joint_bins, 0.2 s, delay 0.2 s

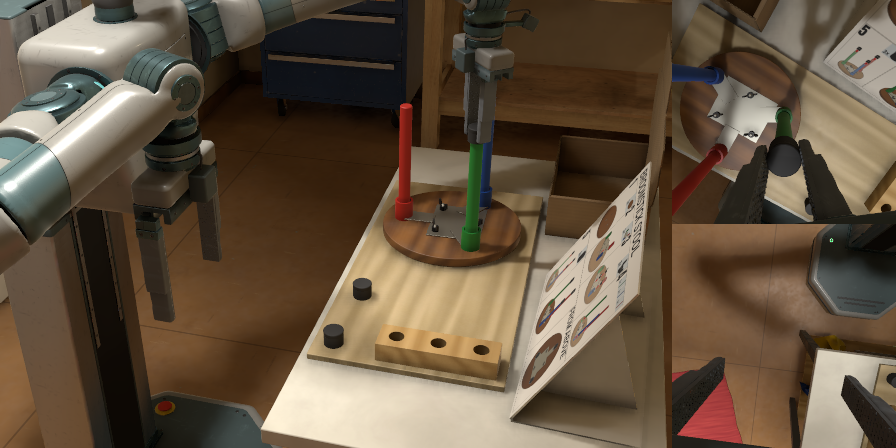R joints 99 81 -66 140 -63 109 -115, 331 -389 330, 0 0 -100, 2 100 1, 128. L joints 102 45 -92 102 100 -95 -85, 602 260 279, 0 0 -100, 63 -78 0, 33. Torso joints 661. Base. Camera 776 -1236 944, -25 83 -50, 96 27 -2

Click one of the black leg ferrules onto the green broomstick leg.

128 127 128 127 128 128 128 255 125 128 127 128 126 130 128 0 128 128 128 128
